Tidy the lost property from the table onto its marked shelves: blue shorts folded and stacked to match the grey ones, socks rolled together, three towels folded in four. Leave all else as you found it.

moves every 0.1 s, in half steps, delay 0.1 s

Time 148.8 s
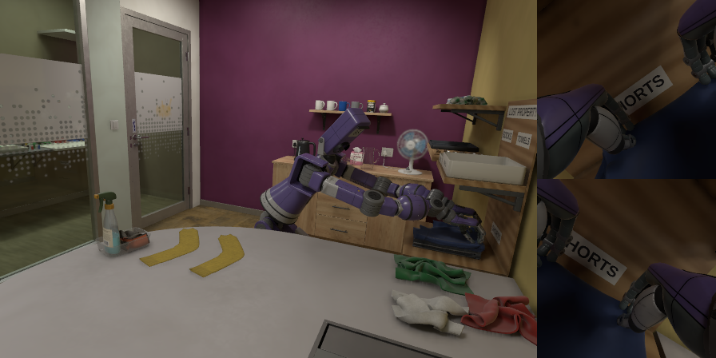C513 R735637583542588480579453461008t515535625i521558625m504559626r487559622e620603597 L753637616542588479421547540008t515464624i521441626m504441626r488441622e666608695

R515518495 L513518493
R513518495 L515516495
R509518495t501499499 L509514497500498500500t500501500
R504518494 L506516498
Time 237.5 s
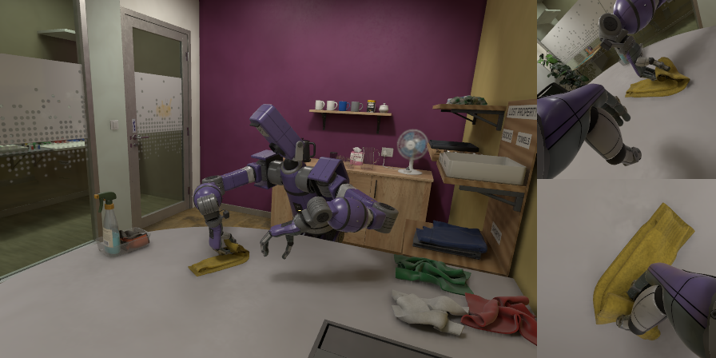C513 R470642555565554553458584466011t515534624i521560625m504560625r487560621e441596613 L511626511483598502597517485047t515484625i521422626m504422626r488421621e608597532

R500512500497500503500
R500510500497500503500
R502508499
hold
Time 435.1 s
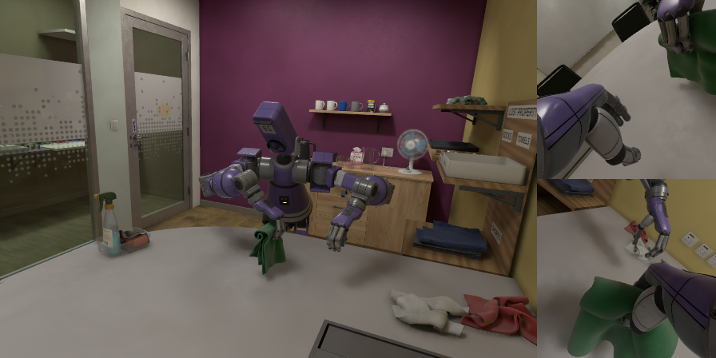C513 R509615529502600499593497463006t511539622i517559625m504561626r487557622e441586593 L564616510494600494572508569046t515484624i521422625m504423626r487422621e626587588

hold
hold
hold
hold
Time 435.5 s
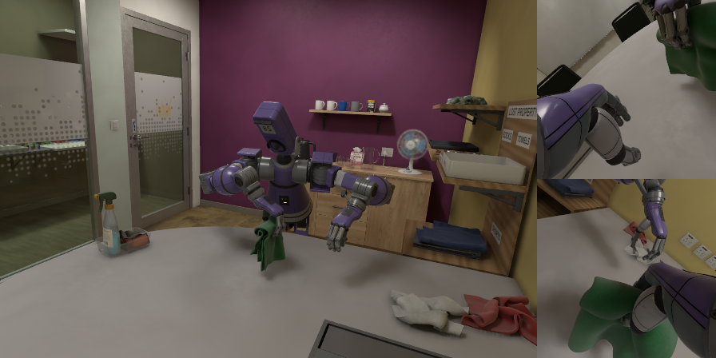C513 R508613529502600499593498463006t511539622i517559625m504561626r487557622e442585593 L564616510494600494572508569046t515484624i521422625m504423626r487422621e626587588

hold
hold
hold
hold
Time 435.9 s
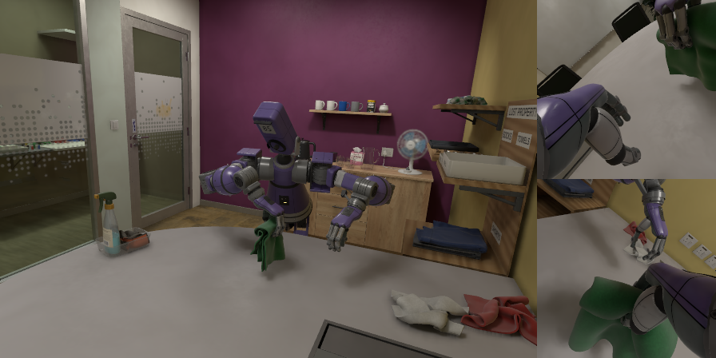C513 R509614529502600499593497463006t511539622i517559625m504561626r487557622e442585593 L564616510494600494572508569046t515484624i521422625m504423626r487422621e626587588

hold
hold
hold
hold
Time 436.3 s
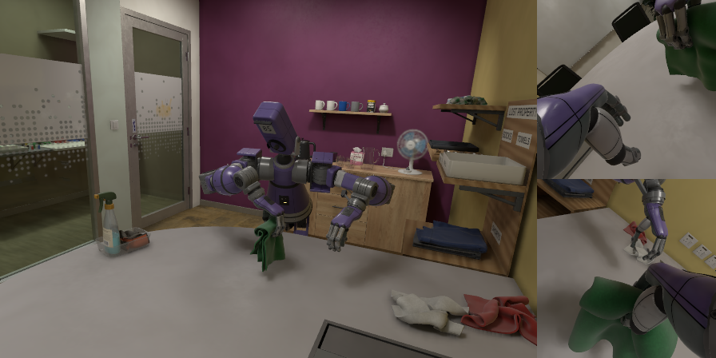C513 R509614529502600499593497463006t511539622i517559625m504561626r487557622e442585593 L564616510494600494572508569046t515484624i521422625m504423626r487422621e626587588

hold
hold
hold
hold
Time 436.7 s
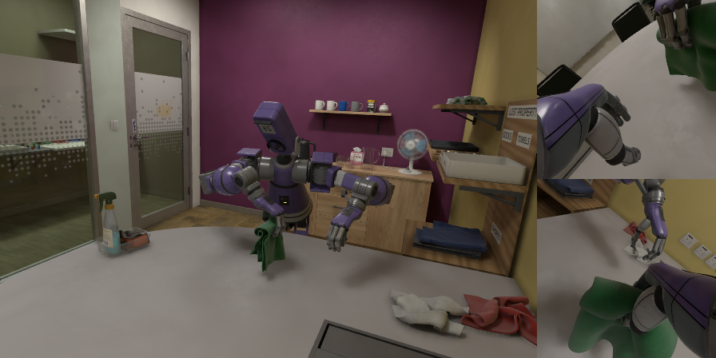C513 R509614529502600499593497463006t511539622i517559625m504561626r487557622e442585593 L564616510494600494572508569046t515484624i521422625m504423626r487422621e626587588

hold
hold
hold
R494500502
R470502511
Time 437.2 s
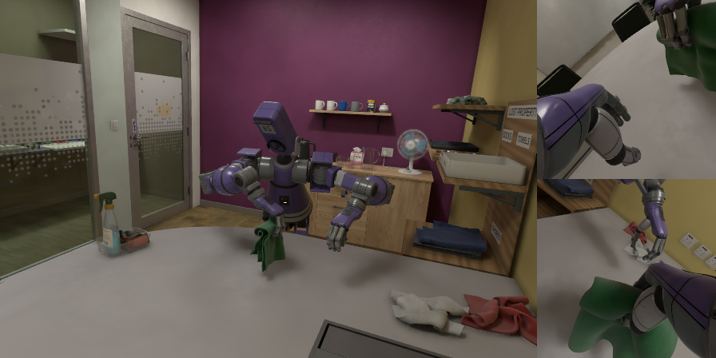C513 R509614529502600499593497463006t511539622i517559625m504561626r487557622e442585593 L564616510494600494572508569046t515484624i521422625m504423626r487422621e626587588

R444506522
R431506527501500502500
R429506527
R429506527e451504534
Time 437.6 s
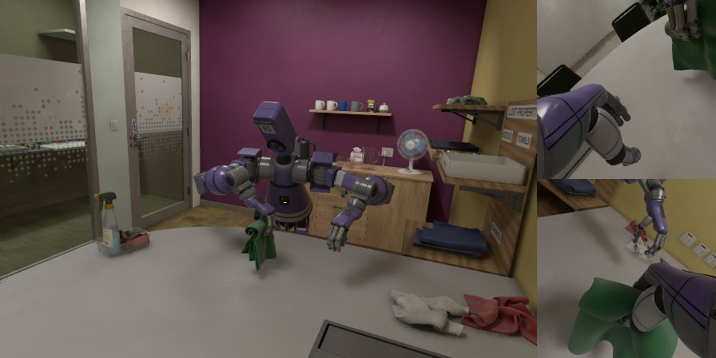C513 R499614533502600499593498463006t511539622i517559625m504561626r487557622e434586598 L564616510494600494572508568046t515484624i521422625m504423626r487422621e626587588

R429506527503500501500e453500536
R431504527e458500536
R438508524501500502500
R470520511
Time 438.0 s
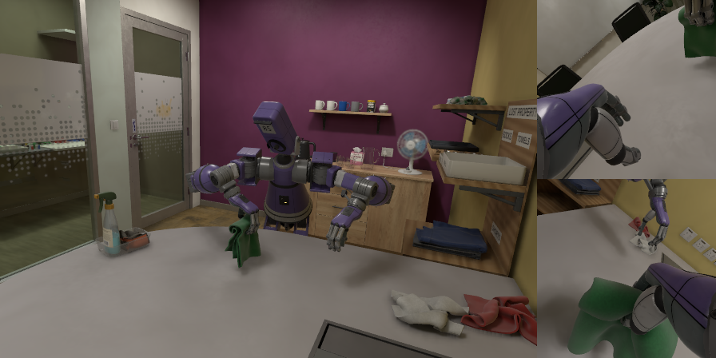C513 R483616539501600499593499463006t511539622i517559625m504561626r487557622e423587606 L564616510494600494572508569046t515484624i521422625m504423626r487422621e626587588

R506532498
R524536489503500501500
R528538488
R528536490
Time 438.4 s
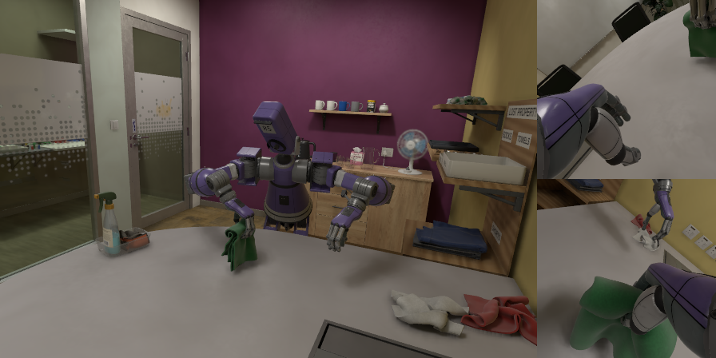C513 R482621540500600500593500463006t511539622i517559625m504561626r487557622e422590608 L564616510494600494572508569046t515484624i521422625m504423626r487422621e626587588

R526536491
R532534489501500502500
R537534485501500504500
R541534485501500504500
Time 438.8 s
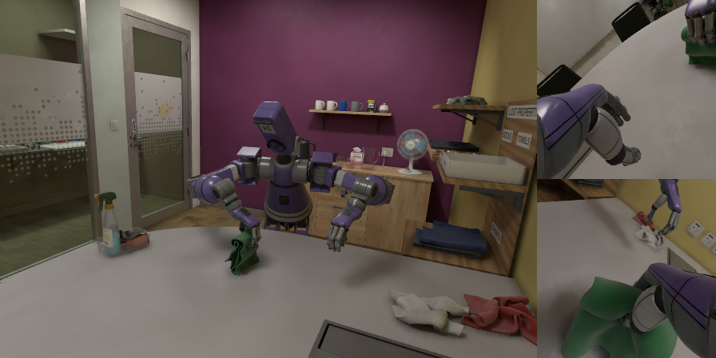C513 R488629537500600501593501463006t511539622i517559625m504561626r487557622e426594605 L564616511494600494572508569046t515484624i521422625m504423626r487422621e626587588

R539532484499500504500e529504479
R540532486499500504500
R540528486502500506500
R538524487
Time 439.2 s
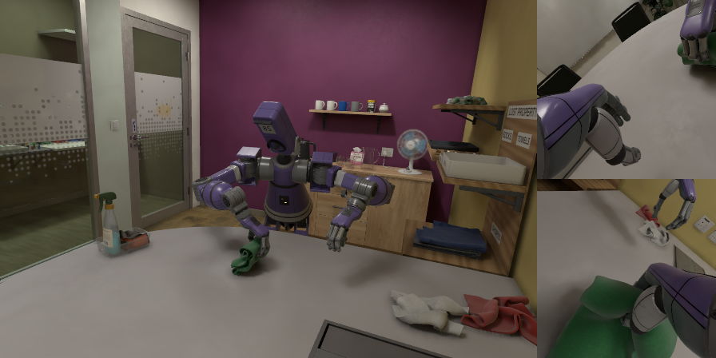C513 R496636534496600501593504464006t511539622i517559625m504561626r487557622e433595600 L564616510494600494572508569046t515484624i521422625m504423626r487422621e626587588

R535518485501500504500
R531514487
R534512488499500504500
R534514488
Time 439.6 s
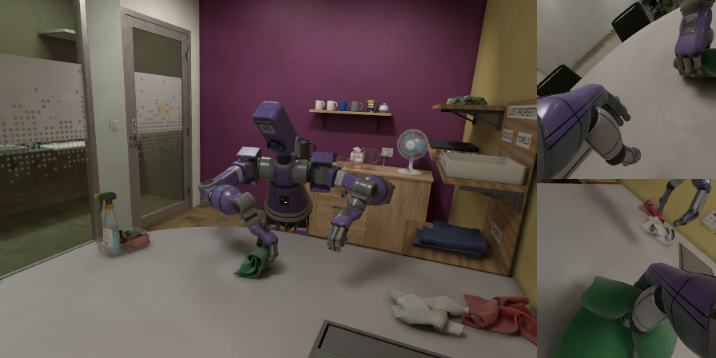C513 R504641531494600503593507464006t511539622i517559625m504561626r487557622e441597595 L564616510494600494572508569046t515484624i521422625m504423626r487422621e626587588

R534514488501500504500
R532514489501502504500
R530512489
R518508491501500502500
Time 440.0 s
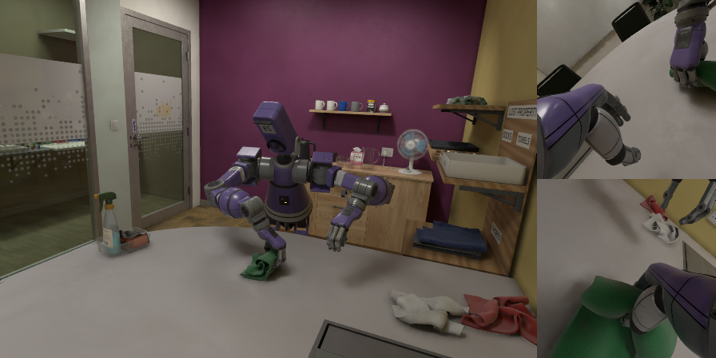C513 R511644528491600504593510464006t511538623i517559625m504561626r487557622e448597592 L564616510494600494572508569046t515484624i521422625m504423626r487422621e626587588

hold
hold
hold
hold
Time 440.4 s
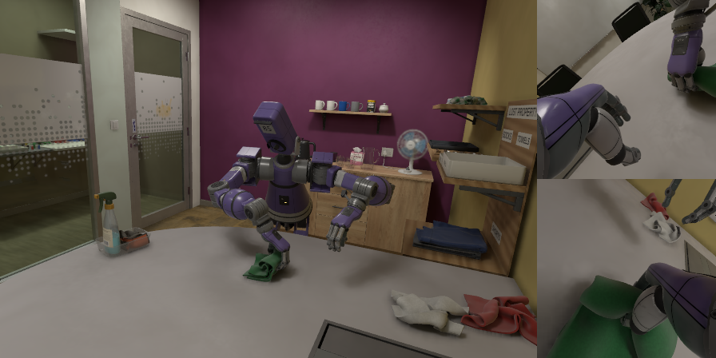C513 R513645527490599504593511464006t511538623i517559625m504561626r487557622e451597591 L564616510494600494572508569046t515484624i521422625m504423626r487422621e626587588

R502500499t508532484i503479492
R504502499499500498500t508529487i503481493m500488495
Rt505522491i500486494m500491496r501498499
R502502499t501507498i494495498m500496498r500502499
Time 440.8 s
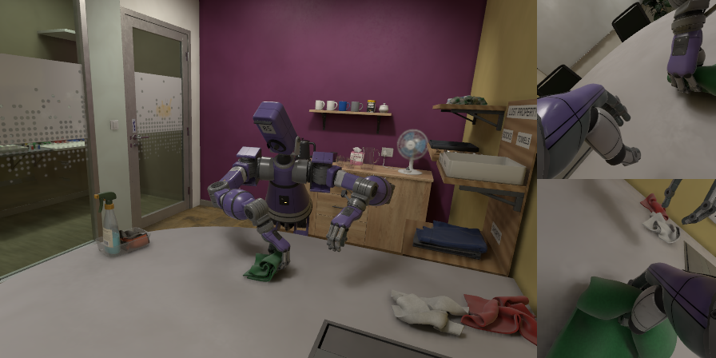C513 R514645527491600504593510464006t515538623i526558625m504561626r487557622e452597591 L564616510494600494572508569046t515484624i521422625m504423626r487422621e626587588

R504502499497500499500t501495501i497503500m500501499r500506499
Rt502494501i498502500
R504502499499500498500t502491501i499505500m500504500r501507500
R506500498t501495501i499503500m500502500r500503500
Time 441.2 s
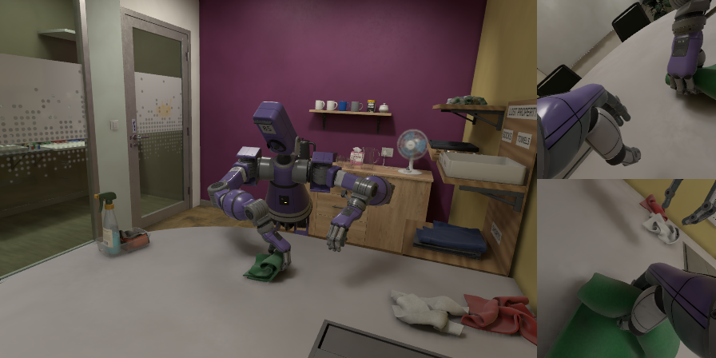C513 R514645527492600503593509464015t515532624i521562626m504562625r487562621e451598591 L564616510494600494572508569046t515484624i521422625m504423626r487422621e626587588

R506500498t501492500i499507499m500506500r500505500
R506500498t500497500i500503500m500502500r500501500
R506500498t500496500i500505500m500505500r500505500
R506500498t500499500i501501500m500502500r500503500
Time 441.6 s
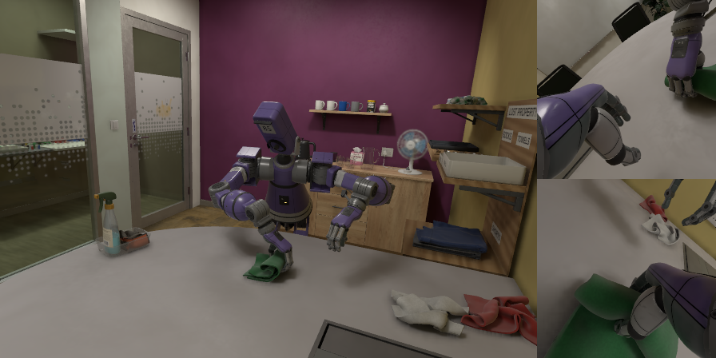C513 R516645526492600503593508464028t515525625i520568625m504567625r487567622e453598591 L564616510494600494572508569046t515484624i521422625m504423626r487422621e626587588

R506500498t500496500i500505500m500506500r500506500
R506500498499500498500t500499500i500501500m500502500r500502500
R506500498t500494500i500506500m500506500r500506500
R506500498t500498500i500501500m500501500r500502500
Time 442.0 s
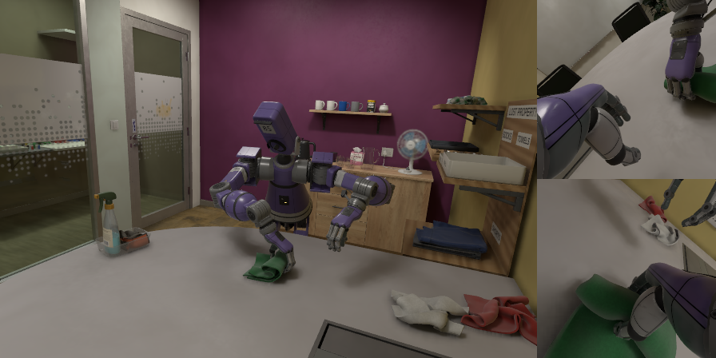C513 R517646526493600503593508464034t515522625i521572626m504572625r487572622e454598590 L564616510494600494572508569046t515484624i521422625m504423626r487422621e626587588

R506498498t500493500i500506500m500506500r500506500
R506498498t500499500i500501500m500501500r500501500
R506500498t500494500i500506500m500506500r500506500
R506500498t500499500i500501500m500501500r500501500
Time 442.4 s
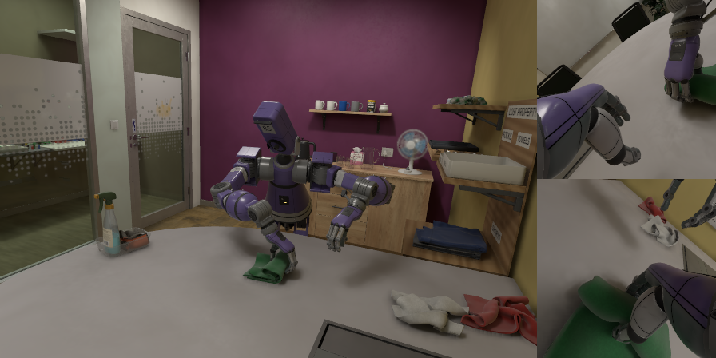C513 R518645526493600503593508464044t515517625i521576626m504576626r487577622e455598590 L564616510494600494572508569046t515484624i521422625m504423626r487422621e626587588

R505500496t500494500i500507500m500506500r500506500
R505500496499500498500t500499500i500501500m500501500r500501500
R506500498t500494500i500506500m500506500r500506500
R506500500t500498500i500501500m500502500r500502500e501494497
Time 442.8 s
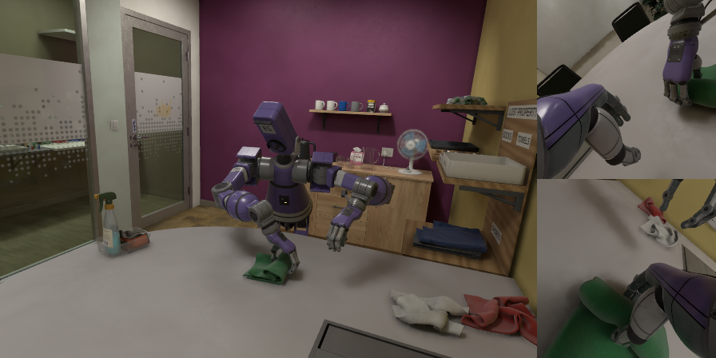C513 R519645525494600503593507464052t515513625i521581626m504581626r487581622e456598590 L564616510494600494572508569046t515484624i521422625m504423626r487422621e626587588

R508500497t500493500i500507500m500507500r500507500
R506500498t500498500i500502500m500502500r500502500
R506500498t500493500i500507500m500506500r500506500
R506500498t500497500i500503500m500503500r500503500
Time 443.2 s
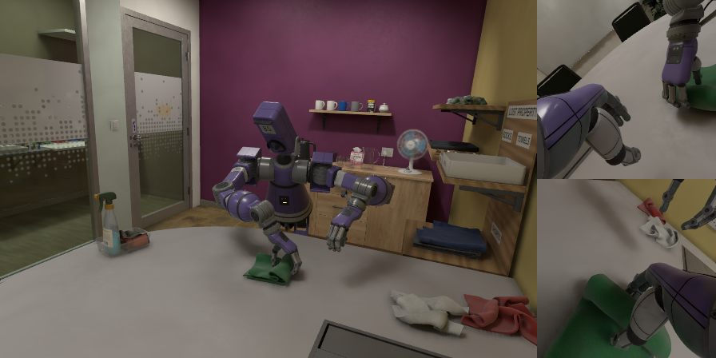C513 R520645525494600503593507464063t515508625i521586626m504586626r487587622e457597589 L564616510494600494572508569046t515484624i521422625m504423626r487422621e626587588

R506500498t500492500i500508500m500508500r500508500
R506500498499500498500t500496500i500503500m500503500r500503500
R506500498t500492500i500507500m500507500r500507500
R506500498t500496500i500504500m500504500r500504500
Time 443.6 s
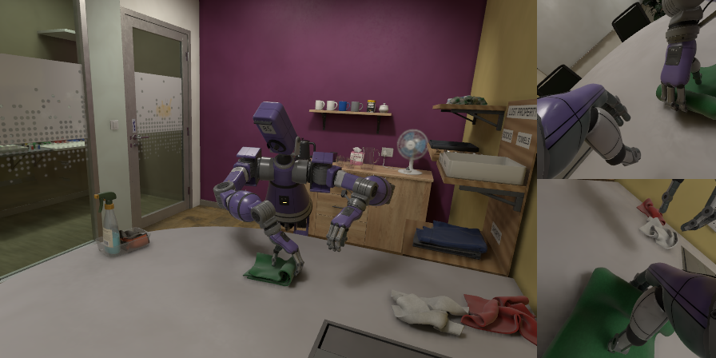C513 R522645524495600502593506464076t515501625i521593626m504593626r487593622e458597589 L564616510494600494572508569046t515484624i521422625m504423626r487422621e626587588

R506500498t500493500i500507500m500508500r500507500
R506500498i500504500m500504500
R506500498t500494499i500505499m500506499r500506500
R506500498i500503499
